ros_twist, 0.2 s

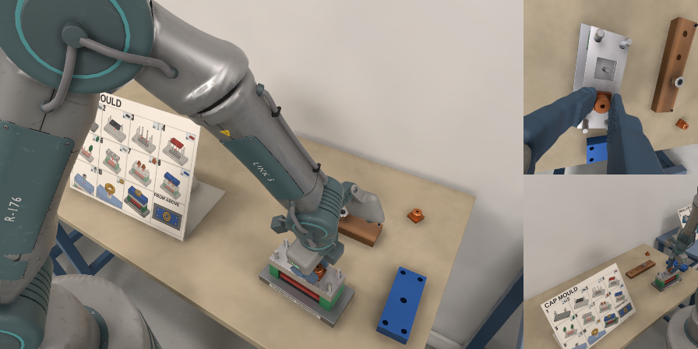R 492 -156 105, 24 13 -96, 96 9 25, 22. Base. Camera 154 -426 758, 45 57 -69, 75 -66 -6

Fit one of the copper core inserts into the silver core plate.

twist: {linear: {x: -0.004, y: 0.005, z: -0.005}, angular: {x: -0.02, y: 0.02, z: -0.01}}
gripper: {position: 0.000}
cmd_vel: {linear: {x: 0.000, y: 0.000}, angular: {z: 0.00}}
